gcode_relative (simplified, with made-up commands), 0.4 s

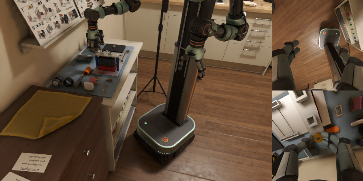R 403 -399 164, 0 0 -100, 94 34 0, 17, tips 0 -18 145, 12 17 146, -12 16 146. L 252 251 254, 0 0 -100, 0 -100 0, 100, tips 0 60 146, 12 -58 147, -12 -58 147. Base. Camera 991 671 789, -52 -57 -63, -75 66 2

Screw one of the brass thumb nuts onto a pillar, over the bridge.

T1 G91 G1 X-0.2 Y1.5 Z-0.4 A0.0 B0.0 C-49.5 S2.7
T1 M100 (thumb) 0.0 -1.1 0.5
T1 M100 (index) 0.0 1.2 1.4
T2 G91 G1 X0.0 Y0.0 Z0.0 A0.0 B0.0 C0.0 S100.4
